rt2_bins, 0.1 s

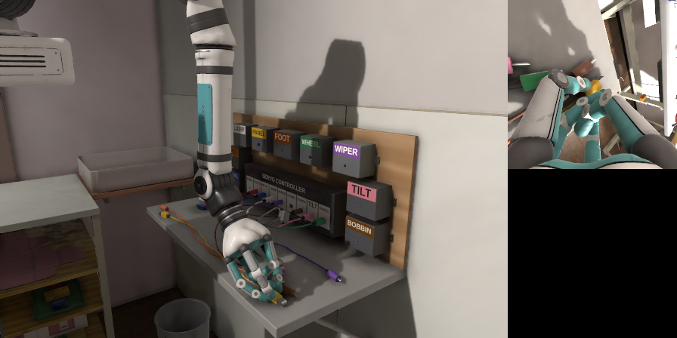R 438 -318 17, 13 -65 -75, -95 -30 10, 16, tips 0 -18 144, -20 6 98, 10 14 147, -7 11 146, 9 3 130. Base. Camera 85 -833 415, 51 83 -24, 85 -53 -2

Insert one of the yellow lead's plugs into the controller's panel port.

0 128 128 128 128 128 128 224 128 127 129 128 128 128 128 128 128 127 128 128 128 128 128 128 128 128
